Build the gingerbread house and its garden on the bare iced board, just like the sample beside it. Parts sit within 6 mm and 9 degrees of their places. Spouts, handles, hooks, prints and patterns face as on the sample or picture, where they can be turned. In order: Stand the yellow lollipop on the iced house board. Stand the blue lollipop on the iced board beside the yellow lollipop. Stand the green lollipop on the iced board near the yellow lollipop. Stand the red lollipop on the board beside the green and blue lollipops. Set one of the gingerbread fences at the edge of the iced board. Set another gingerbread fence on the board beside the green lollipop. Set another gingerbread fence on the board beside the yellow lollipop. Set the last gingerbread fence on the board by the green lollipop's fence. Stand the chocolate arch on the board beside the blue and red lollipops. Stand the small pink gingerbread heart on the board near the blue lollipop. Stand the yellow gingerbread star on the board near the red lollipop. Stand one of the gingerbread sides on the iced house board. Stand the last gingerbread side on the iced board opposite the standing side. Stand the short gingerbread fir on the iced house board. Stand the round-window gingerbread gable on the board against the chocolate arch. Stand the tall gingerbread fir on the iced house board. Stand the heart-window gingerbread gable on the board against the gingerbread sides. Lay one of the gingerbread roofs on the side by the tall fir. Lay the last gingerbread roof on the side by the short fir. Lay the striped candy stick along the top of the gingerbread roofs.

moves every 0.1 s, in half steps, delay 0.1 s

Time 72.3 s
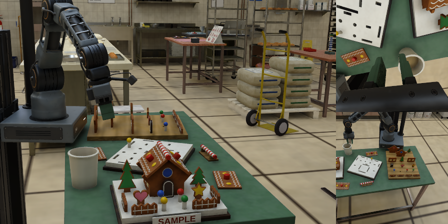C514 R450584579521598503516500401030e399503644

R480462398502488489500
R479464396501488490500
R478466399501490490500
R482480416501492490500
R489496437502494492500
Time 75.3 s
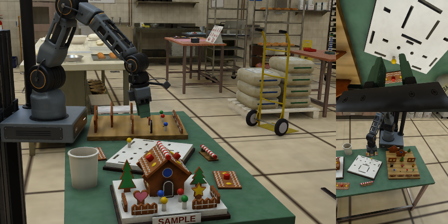C514 R477600642512599503528499404030e409499666

R537528605500500507500
R539528604499500506500
R536528604499500506500
R536528604499500506500
R537530605500500507500
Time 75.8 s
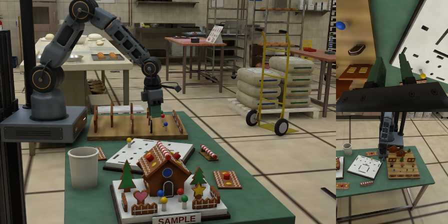C514 R487607669506600501528499404030e419503675

R539530604500500507500
R535530599499500506500
R526534579
R520534554499500503500
R511522527
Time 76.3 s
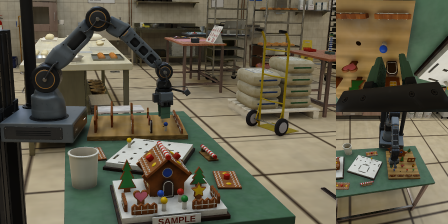C514 R496615695501600500528499404030e430512687

hold
R500500500
hold
R502502499500500500495
R499512498
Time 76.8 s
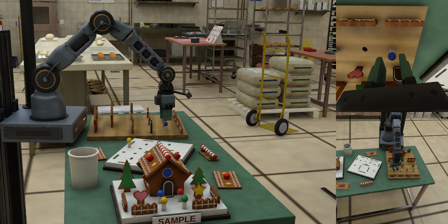C514 R497618698500600500528500404030e432514688

R499524498
R499534498
R500538500500498500495
R500532500
R500518500502500499495
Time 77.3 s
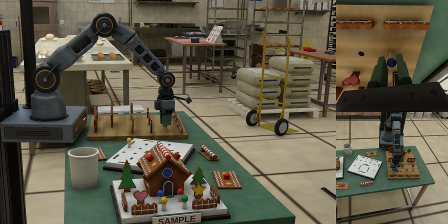C514 R497625698500600499528500404020e435517689

R500506500
R500504500500500500495
R500504500
R500504500500500500495
hold
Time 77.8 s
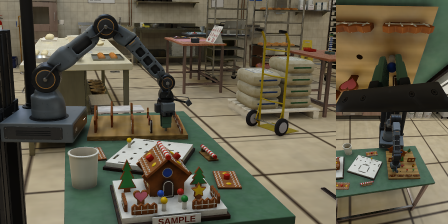C514 R497627698500600500529500404017e436518689

hold
R499478498
R497452495
R491436479
R484442458
